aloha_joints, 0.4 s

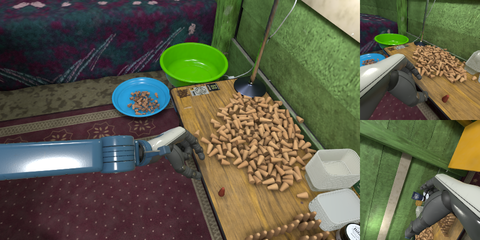R joints -3 20 -11 101 46 -12 85, 753 -189 637, 59 80 12, 78 -52 -36, 136, tips 21 -15 175, 30 148 177, 6 149 178, -18 150 173, -40 147 146. L joints -1 5 -4 83 -28 -34 100, 738 293 353, 60 -33 -73, -48 -88 0, 28, tips 21 -32 176, 21 -100 178, 9 -62 105, -14 -57 94, -31 -56 84. Torso joints 185. Camera 556 -61 985, 21 64 -74, 96 -27 4
[-0.021, 0.091, -0.070, 1.449, -0.495, -0.593, 1.744, 0.21, 0.021, -0.032, 0.176, 0.021, -0.100, 0.178, 0.009, -0.062, 0.105, -0.014, -0.057, 0.094, -0.031, -0.056, 0.084, -0.047, 0.351, -0.196, 1.756, 0.795, -0.203, 1.479, 1.00, 0.021, -0.015, 0.175, 0.030, 0.148, 0.177, 0.006, 0.149, 0.178, -0.018, 0.150, 0.173, -0.040, 0.147, 0.146, 0.185]

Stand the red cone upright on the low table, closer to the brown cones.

[-0.027, 0.113, -0.117, 1.481, -0.507, -0.636, 1.791, 0.20, 0.021, -0.032, 0.176, 0.021, -0.101, 0.178, 0.009, -0.062, 0.106, -0.014, -0.057, 0.094, -0.030, -0.056, 0.084, -0.046, 0.352, -0.197, 1.755, 0.796, -0.202, 1.479, 1.00, 0.021, -0.015, 0.175, 0.030, 0.148, 0.177, 0.006, 0.149, 0.178, -0.018, 0.150, 0.173, -0.040, 0.147, 0.146, 0.185]
